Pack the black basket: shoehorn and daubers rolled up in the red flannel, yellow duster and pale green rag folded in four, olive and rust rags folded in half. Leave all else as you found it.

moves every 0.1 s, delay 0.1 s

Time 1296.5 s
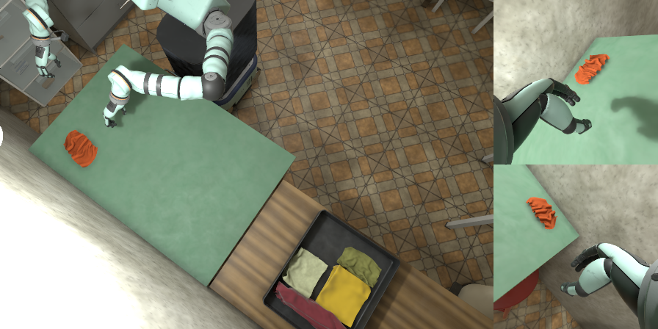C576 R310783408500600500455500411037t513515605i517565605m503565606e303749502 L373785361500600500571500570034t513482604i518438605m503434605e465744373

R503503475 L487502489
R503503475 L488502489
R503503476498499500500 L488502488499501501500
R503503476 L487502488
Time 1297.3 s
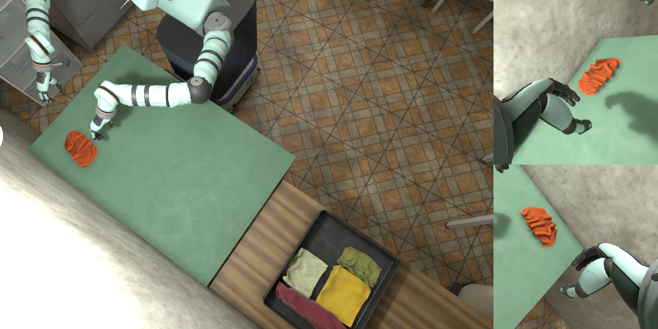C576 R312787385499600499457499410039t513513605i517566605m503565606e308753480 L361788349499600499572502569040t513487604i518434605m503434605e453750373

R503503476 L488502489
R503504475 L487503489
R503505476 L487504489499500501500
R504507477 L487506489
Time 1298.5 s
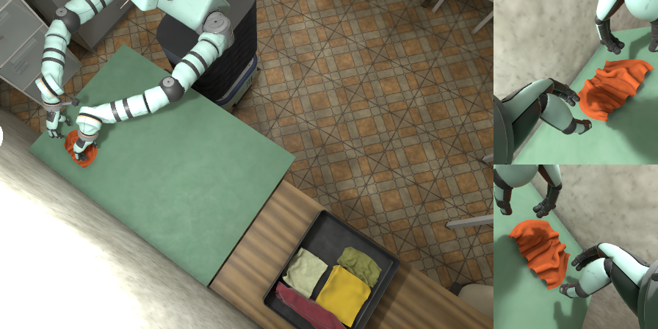C576 R317802355499600498455498411039t513513605i517566605m503565606e328763452 L342802334499600499571501570040t513487604i518434605m503434605e427762382

R502512496 L497512499
R502509499 L500509501
R502504502
L502500502
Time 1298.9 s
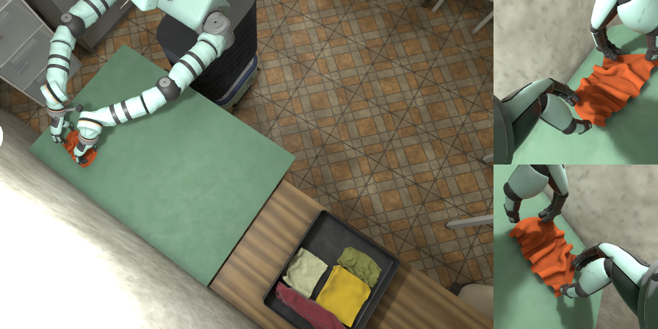C576 R317807353499600498455498411039t513513605i517566605m503565606e330766450 L340807333498600498571503570040t513487604i518434605m503434605e425765383

R501498502
hold
hold
hold
hold
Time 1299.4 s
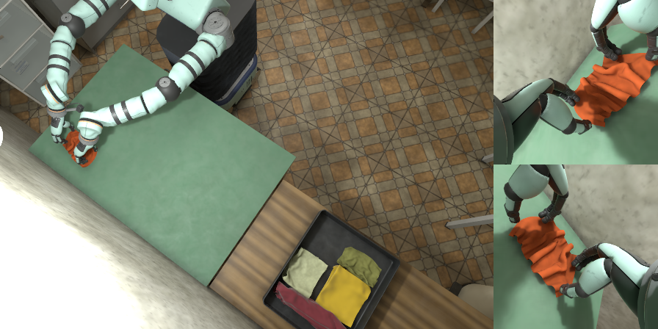C576 R317807353499600498455498411039t513513605i517566605m503565606e330766450 L340807333498600498571503570040t513487604i518434605m503434605e425765383

R501498503 L503498504
R501498504
hold
hold
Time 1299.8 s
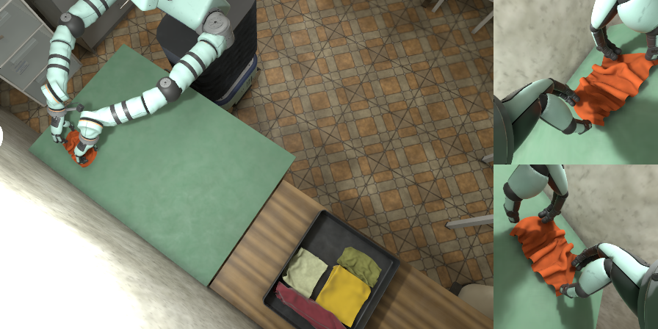C576 R317807354499600498455498411039t513513605i517566605m503565606e329766451 L340807334498600498571503570040t513487604i518434605m503434605e426765383

hold
R501501502 L502500503
R501503502 L502503503
R501504502 L502504502
R501504502 L502504502
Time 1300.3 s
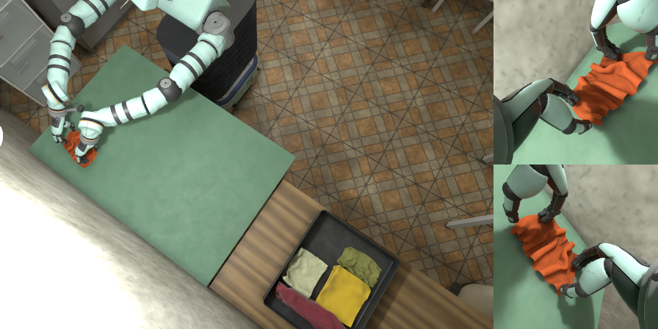C576 R317808354499600498455498411039t513513605i517566605m503565606e329767451 L340808334498600498571503570040t513487604i518434605m503434605e426766382

R501504502 L502504502
R501504503 L503504502
R501502503
R501501502t500499500
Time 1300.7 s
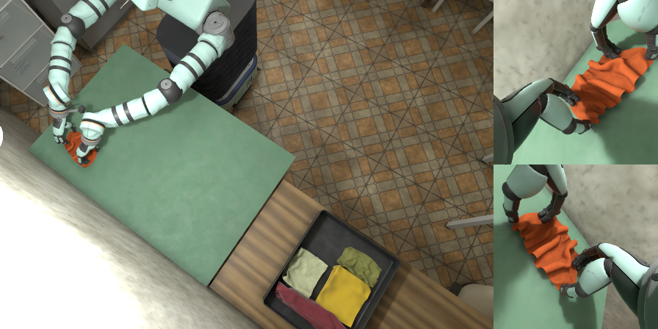C576 R317810354499600498455497411038t513515605i517566605m503565605e329768451 L341810334498600498571503570039t513486604i518434605m503434605e426767382

hold
Rt500498500
Rt500497500 Lt500502501
R499501504 L504500501500499500500
R498501506500501500500e498499502 L508500501t499503501
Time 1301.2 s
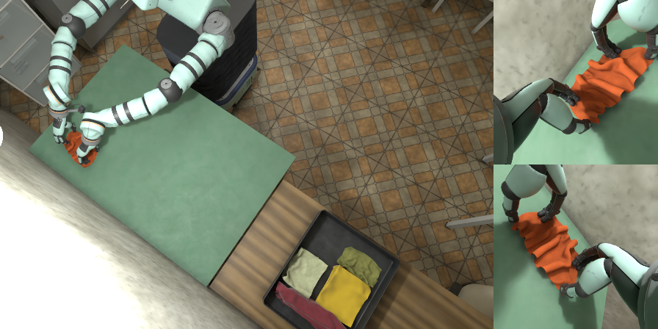C576 R317810354499600498455498411038t513514604i517566605m503565605e329768451 L341810334498600498571503571039t513485604i518434605m503434605e427767382

R497501507t499496500 L510501500
R497501507 L510501500500499500500e506498496
R496501507499501501500t497496500 L509501500t497505500
R496501508t497496501 L509501499t496506500
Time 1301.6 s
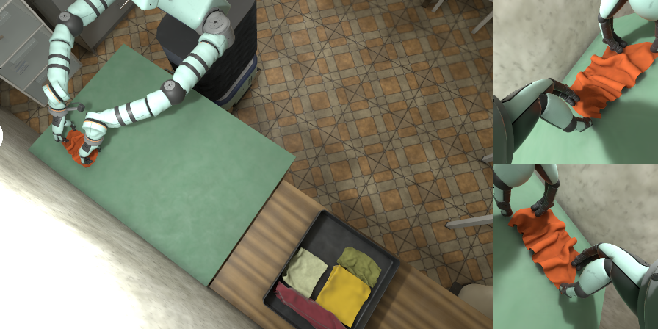C576 R315810356499600498454498411039t515514604i517566605m503565605e326766453 L344810334498600499570503572038t515484605i518434605m503434605e431765379

R497501507500501500500t496496501 L510501499499499500500
R496501507 L510501500t496506500
R496501507 L510501499500499499500t495506500
R496501507500501501500t496496500 L509501499
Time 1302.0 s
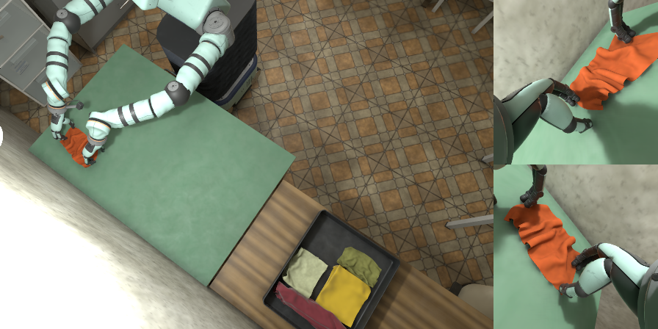C576 R314810359499600498452497412040t514513605i517566605m503565605e324766456 L347810333498600498569503573040t514487605i518434605m503434605e435764377

Rt496497500
R500501503500500500500
R500501502t496497500 Lt496503499
hold
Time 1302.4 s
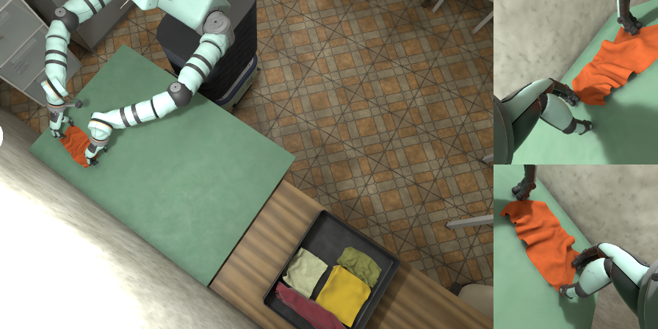C576 R313810360499600498451498413040t513512605i517566605m503565605e323766456 L349810333499600499568502573042t513489605i518434605m503434605e436764377

Rt496498500 L502500501t496502499
L502494501t498501500
L500489502t499500500
Rt497499499 L497488503t502497501
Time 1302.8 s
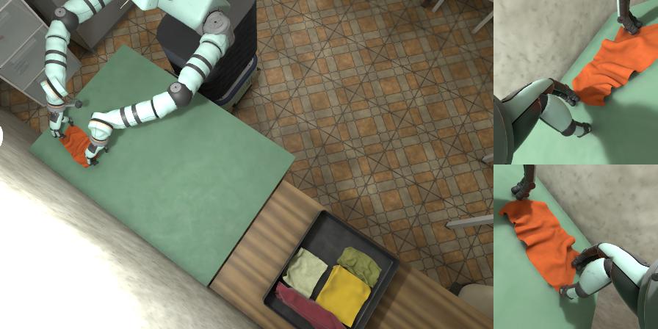C576 R313810360499600498451498413041t512512605i517566605m503565605e323766456 L349809333499600498568502573044t509491604i518434605m503434605e436763377

Rt498499499 L494489504t503497500
L491493505
Rt499500500 L489497506
L488499506t501499500
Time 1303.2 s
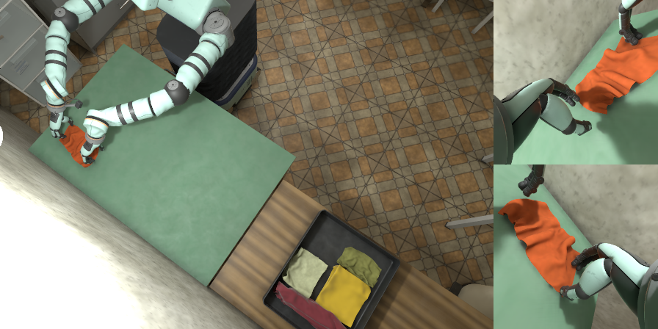C576 R313810360499600498451498413042t511511604i517566605m503565605e323766457 L345806334499600498568502573041t512488604i518434605m503434605e431763379

Rt499501500 L489501505
L493505504
Rt500501500 L497509503
R501501501 L499510502
